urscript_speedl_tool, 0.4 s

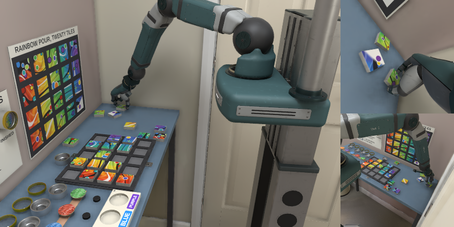R -224 576 1346, 12 95 28, -92 0 39, 25, tips 15 19 124, 15 74 125, 6 43 70. Base. Camera 593, 1 41 91, 100 -2 0

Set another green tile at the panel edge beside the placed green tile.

speedl(in_tool([0.007, -0.030, -0.003, 0.13, 0.76, 1.02]), a=5)
rq_move(228)
set_thumb([0.000, 0.000, 0.000])
set_index([0.000, 0.000, 0.000])
set_middle([0.000, 0.000, -0.008])
set_base([0.000, 0.000, 0.000])
